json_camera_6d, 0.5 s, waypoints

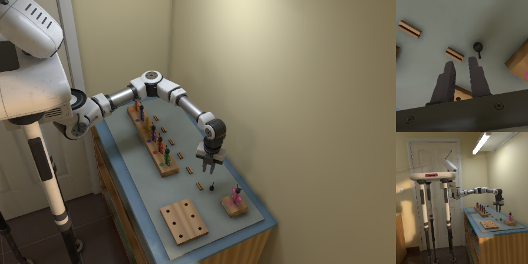R 42 157 1361, -10 75 66, 95 27 -16, 20. Base. Camera 1117, 9 -75 -66
{"arm": {"position": [0.042, 0.157, 1.361], "rotation": [0.299, -0.605, 0.738, 0.949, 0.270, -0.163], "gripper": 0.020}, "base": [0.000, 0.000, 0.000]}

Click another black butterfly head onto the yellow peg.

{"arm": {"position": [0.064, 0.204, 1.377], "rotation": [0.387, -0.581, 0.716, 0.918, 0.318, -0.237], "gripper": 0.020}, "base": [0.000, 0.000, 0.000]}
